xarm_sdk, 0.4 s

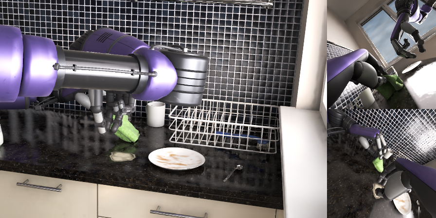R 626 205 112, 0 0 -100, 84 54 0, 24, tips 26 56 217, 41 107 219, 11 107 219, -17 70 116, -38 69 104. L 750 388 108, 54 -63 -56, -36 43 -83, 0, tips 24 -67 217, 43 -90 220, 10 -93 220, -18 -75 98, -39 -73 89. Camera -12 -1170 614, 52 81 -27, 85 -53 4
right.set_servo_cartesian([626.5, 204.7, 112.3, -179.8, 0.1, 122.8])
right.set_gripper_position(123)
right.move_thumb(26.4, 56.4, 217.4)
right.move_index(41.1, 107.0, 218.9)
right.move_middle(11.0, 106.8, 219.1)
right.move_ring(-17.1, 70.2, 115.9)
right.move_little(-37.5, 68.5, 104.4)
left.set_servo_cartesian([750.3, 388.1, 107.7, -123.8, 0.5, -139.4])
left.set_gripper_position(0)
left.move_thumb(24.3, -67.3, 217.5)
left.move_index(42.9, -89.6, 220.3)
left.move_middle(10.5, -92.9, 219.8)
left.move_ring(-17.5, -75.3, 97.8)
left.move_little(-38.8, -73.5, 88.9)

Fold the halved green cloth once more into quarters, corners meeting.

right.set_servo_cartesian([626.7, 204.7, 112.3, -179.9, 0.1, 122.8])
right.set_gripper_position(126)
right.move_thumb(26.6, 56.4, 217.3)
right.move_index(41.1, 107.6, 219.0)
right.move_middle(11.1, 106.5, 219.2)
right.move_ring(-17.2, 69.9, 116.1)
right.move_little(-36.7, 67.8, 104.2)
left.set_servo_cartesian([715.8, 429.2, 81.4, -124.3, 0.1, -139.9])
left.move_thumb(29.0, -90.1, 209.6)
left.move_index(38.7, -76.5, 215.4)
left.move_middle(9.9, -81.4, 213.6)
left.move_ring(-17.8, -75.8, 97.4)
left.move_little(-37.4, -73.3, 89.5)
